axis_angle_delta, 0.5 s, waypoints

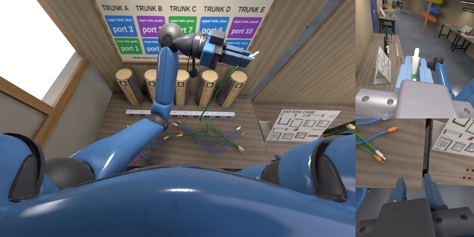R 212 -550 1094, 50 -22 -84, 21 -91 36, 36. L 407 -193 1515, -28 -95 -10, -96 28 0, 15. Base. Head 0 62. Camera 95 0 1738, 47 0 -88, 0 -100 0

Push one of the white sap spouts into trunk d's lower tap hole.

right position: 0.0 0.0 0.0
left position: 0.1 0.2 6.9; rotation: -0.95 0.30 -0.02 5.3; gripper: 0.0
base: 0.0 0.0 0.0
